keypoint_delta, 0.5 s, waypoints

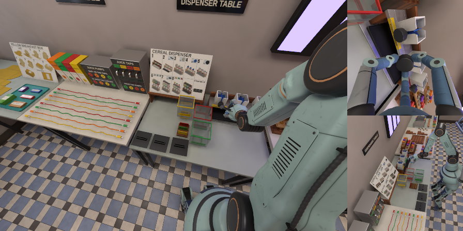R 355 547 450, 16 58 80, 75 -59 28, 30, tips 0 -24 145, 21 11 145, -19 11 146. Base. Camera 720, 0 81 59, 100 0 0

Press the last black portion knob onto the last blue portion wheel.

R527588477505374561490397527t500521490i473485483m527484483 B500500500
